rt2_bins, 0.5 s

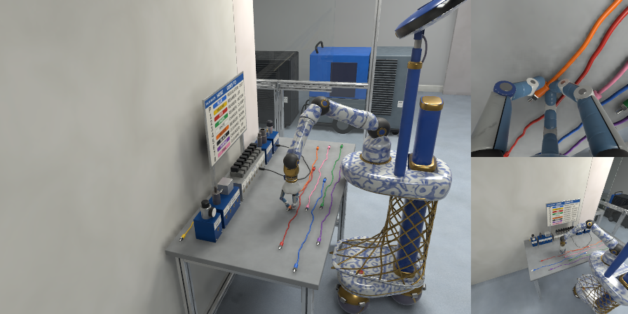R 419 377 834, -1 0 -100, -100 -5 1, 6, tips 0 -16 145, 4 5 145, -7 6 142. Base. Camera 19 1930 1928, 36 -82 -45, -93 -37 -7

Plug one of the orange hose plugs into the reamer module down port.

0 144 117 181 128 127 83 227 128 130 126 126 127 125 130 127 125 128 128 128
